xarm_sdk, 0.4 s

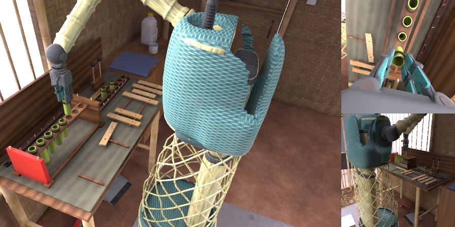R 649 148 284, 0 -1 -100, 100 -4 0, 29. Base. Camera -58 1007 1084, 16 -75 -64, -95 -28 10
arm.set_servo_cartesian([648.8, 147.6, 283.7, -179.9, 0.5, 87.4])
arm.set_gripper_position(216)
base.move(0.0, 0.0, 0.0)

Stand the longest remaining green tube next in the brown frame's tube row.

arm.set_servo_cartesian([647.5, 146.9, 256.4, -179.9, 0.5, 87.4])
arm.set_gripper_position(173)
